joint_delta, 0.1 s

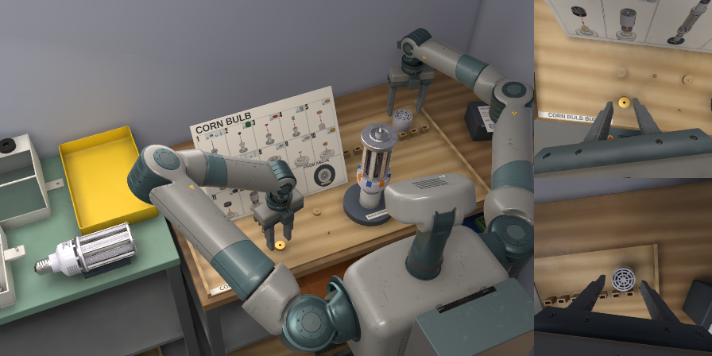R joints 96 41 -101 60 -83 87 -146, 748 -419 81, 0 0 -100, -27 -96 0, 81. L joints 117 28 -127 128 96 -58 104, 465 132 46, 0 1 -100, 25 -97 -1, 46. Torso joints 570. Base. Camera -465 514 1468, 61 -23 -76, -38 -93 -2

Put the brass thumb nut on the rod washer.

L488499499500487501508500 B500500500
